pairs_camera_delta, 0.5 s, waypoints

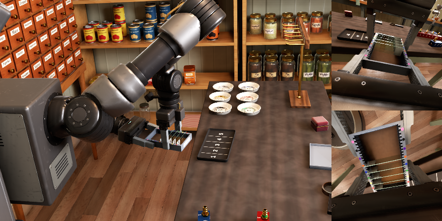R 22 92 1394, 8 90 43, 43 -42 80, 86. L -29 92 1422, 90 28 -34, -43 42 -80, 86. Camera 745, -8 -90 -43

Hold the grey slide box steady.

R: position x=+0 y=-3 z=-1 grip=+16 | L: position x=+0 y=+0 z=+0 rotation rx=+0.1 ry=+0.2 rz=-0.1 grip=-6
